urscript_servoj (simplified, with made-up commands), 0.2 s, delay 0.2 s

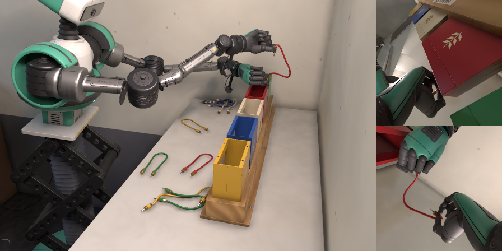R joints 87 0 -60 54 20 -25 -48, 771 108 354, 99 -10 -4, 10 99 0, 0, tips 19 35 107, 19 55 107, 6 45 63, -10 43 56, -22 42 51. L joints 61 33 -40 65 121 -29 -158, 770 185 207, 100 -9 -2, 9 100 1, 0, tips 19 -35 106, 19 -56 107, 7 -45 63, -10 -43 56, -22 -42 51. Torso joints 248. Base. Camera 560 -1199 641, -8 90 -42, 100 8 -1
right: servoj([1.5194, -0.0061, -1.0526, 0.9468, 0.3552, -0.4376, -0.8336])
right: rq_move(254)
right: set_thumb([0.019, 0.035, 0.107])
right: set_index([0.019, 0.055, 0.107])
right: set_middle([0.006, 0.045, 0.063])
right: set_ring([-0.010, 0.043, 0.056])
right: set_little([-0.022, 0.042, 0.051])
left: servoj([1.0580, 0.5828, -0.6963, 1.1302, 2.1126, -0.5105, -2.7550])
left: rq_move(254)
left: set_thumb([0.019, -0.035, 0.106])
left: set_index([0.019, -0.056, 0.107])
left: set_middle([0.007, -0.045, 0.063])
left: set_ring([-0.010, -0.043, 0.056])
left: set_little([-0.022, -0.042, 0.051])
set_torso([0.248])
set_base([0.000, 0.000, 0.0000])

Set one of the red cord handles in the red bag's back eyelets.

right: rq_move(255)
right: set_thumb([0.019, 0.048, 0.102])
right: set_index([0.022, 0.041, 0.097])
right: set_middle([0.006, 0.044, 0.064])
right: set_little([-0.021, 0.041, 0.051])
left: servoj([1.0465, 0.5703, -0.6828, 1.1157, 2.1174, -0.5175, -2.7792])
left: rq_move(255)
left: set_thumb([0.021, -0.047, 0.100])
left: set_index([0.022, -0.044, 0.100])
left: set_ring([-0.010, -0.043, 0.055])
left: set_little([-0.021, -0.041, 0.052])
